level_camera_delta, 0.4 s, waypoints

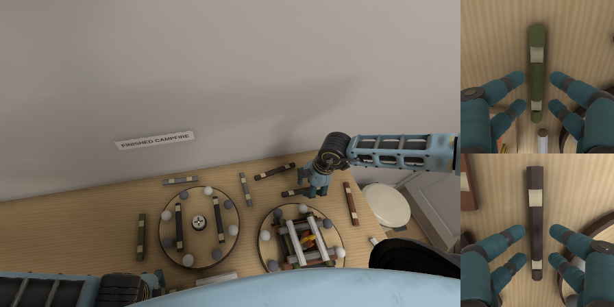R 262 657 297, -1 100 -1, 20 0 -98, 25, tips 18 -20 131, 19 21 131, -19 21 131, -19 -21 131. L -195 659 -8, 0 100 0, -15 0 99, 26, tips 18 21 131, 19 -21 131, -19 -21 131, -19 21 131. Base. Camera 1463, 0 84 55, 100 0 0

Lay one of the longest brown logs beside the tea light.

R500509501501501500505t500495500i500504500m500504500r500495500 L500500500500500499501t500500500i500499500m500500500r500500500 B501500500
